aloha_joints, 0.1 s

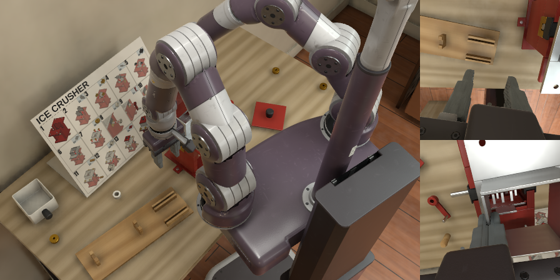R joints -33 30 15 94 1 41 -164, 412 39 248, -1 1 -100, -26 97 1, 4. L joints 5 7 18 138 0 17 0, 291 211 243, 0 0 -100, 10 -100 0, 44. Torso joints 824. Base. Camera -363 520 1364, 47 -32 -83, -57 -82 0
[0.095, 0.119, 0.310, 2.411, 0.000, 0.298, 0.003, 0.46, -0.568, 0.520, 0.259, 1.648, 0.024, 0.720, -2.855, 0.04, 0.824, 0.000, 0.000, 0.000]

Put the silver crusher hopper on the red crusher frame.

[0.096, 0.120, 0.310, 2.411, 0.000, 0.298, 0.003, 0.46, -0.547, 0.510, 0.285, 1.685, 0.013, 0.683, -2.868, 0.00, 0.824, 0.000, 0.000, 0.000]
